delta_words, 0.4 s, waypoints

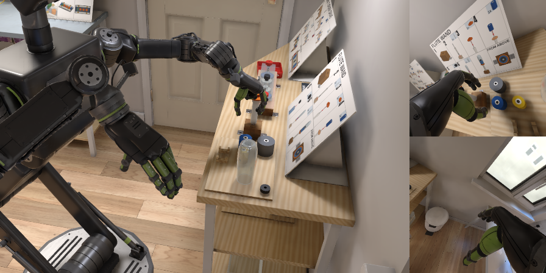R -90 517 579, 0 100 0, 91 0 -42, 96, tips 15 -12 123, 21 106 124, 4 106 125, -13 107 122, -28 104 102. L 161 672 1070, 1 100 1, -97 1 -24, 52, tips 15 -13 124, 24 -80 126, 6 -80 126, -10 -40 66, -22 -39 60. Base. Camera 1623, 2 59 81, 100 -3 0

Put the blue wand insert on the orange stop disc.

R right 0 tipaway 0 L left 5 down 62 near 13 tipnear 1 ccw 29 open 1t500501500i500499500m500500500r500500500l500500500
